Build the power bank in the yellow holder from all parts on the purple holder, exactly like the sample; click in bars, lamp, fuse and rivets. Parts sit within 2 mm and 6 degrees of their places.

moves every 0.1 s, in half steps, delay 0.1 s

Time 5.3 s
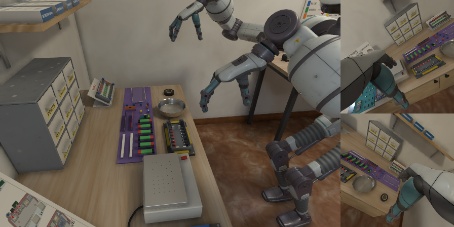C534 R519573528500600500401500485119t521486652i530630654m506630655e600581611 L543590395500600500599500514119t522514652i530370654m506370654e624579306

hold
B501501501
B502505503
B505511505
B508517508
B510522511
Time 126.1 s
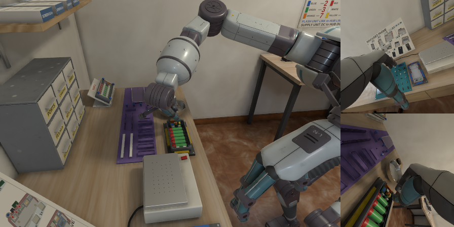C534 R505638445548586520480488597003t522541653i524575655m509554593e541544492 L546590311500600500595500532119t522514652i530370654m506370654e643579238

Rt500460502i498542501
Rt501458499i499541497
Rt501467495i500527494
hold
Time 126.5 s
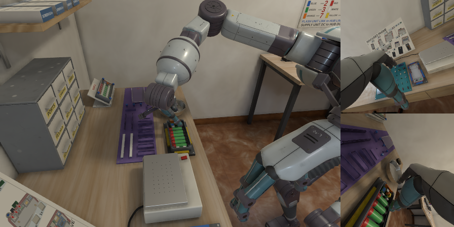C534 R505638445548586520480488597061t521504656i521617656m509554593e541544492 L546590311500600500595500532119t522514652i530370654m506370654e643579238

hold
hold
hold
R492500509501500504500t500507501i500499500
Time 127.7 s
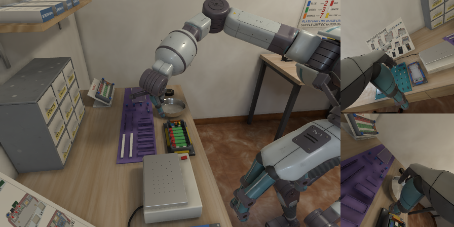C534 R485638465521597516489486598051t522510653i521608654m509554593e547544506 L546590311500600500595500531119t522514652i530370654m506370654e643579238

R440516570501506532500t502510482i502490485e516534541
R462524546501504522500t502507488i503491486e508520521
R483530518501500512500t500507495i502491492
R495520504t500508499i502491497
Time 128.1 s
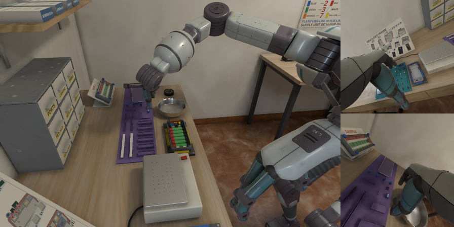C534 R472641478502599516496484599030t524524634i524593639m509554593e551549514 L546589311500600500595501532119t522514652i530370654m506370654e643578238

Rt500509500i501491499
hold
Ri501494500
Rt500505500i501495500
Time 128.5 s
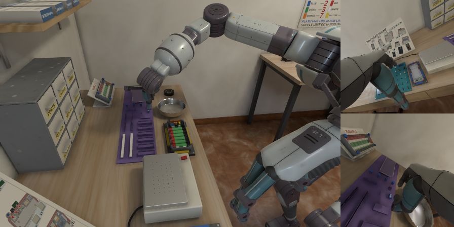C534 R471643479500599516496484599014t524534634i526582635m509554593e550550514 L546590311500600500595500532119t522514652i530370654m506370654e643578238

Rt500496499i500498499
Rt500499498i500496498m500500498
Rt500499500i500499500m499500500
Rt500503501i500499501
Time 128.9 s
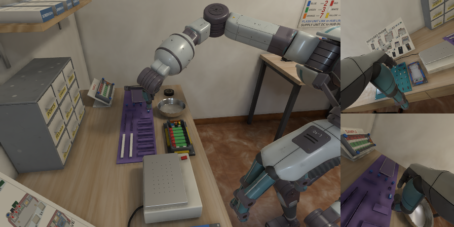C534 R471643479499599516496484599012t524533633i526578635m509554592e550550514 L546590311500600500595500532119t522514652i530370654m506370654e643578238

Rt500504501
Rt500502500
R500502500t500502499i500498499m500501500
R497510500t500502500i500500499m500501501
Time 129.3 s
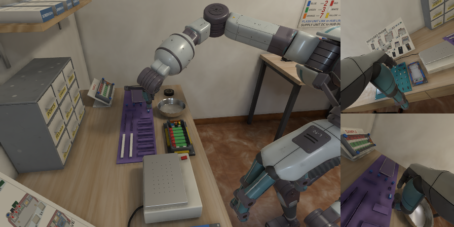C534 R471643479499599516496484599008t524537634i526577636m508554592e550550514 L546590311500600500595500532119t522514652i530370654m506370654e643578238

R493522500t500501499i500499499m501500500
R489538498t500503499i500497499m501500497
R487548500t500499500i500501501m500500501
R490542500t500500501i500501501m500500501
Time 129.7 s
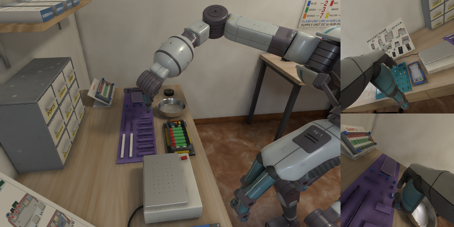C534 R470647479500599516496484599006t524539633i527576634m509554592e549552513 L546590311500600500595500532119t522514652i530370654m506370654e643578238

R496528501t500500501
R500514500
hold
hold
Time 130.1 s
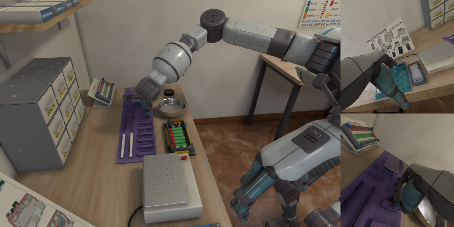C534 R469654479500599516496484599006t524539634i527577635m509554593e547556511 L546590311500600500595500532119t522514652i530370654m506370654e643578238

hold
Rt500504500i500497500
Rt500506500i501495500
hold
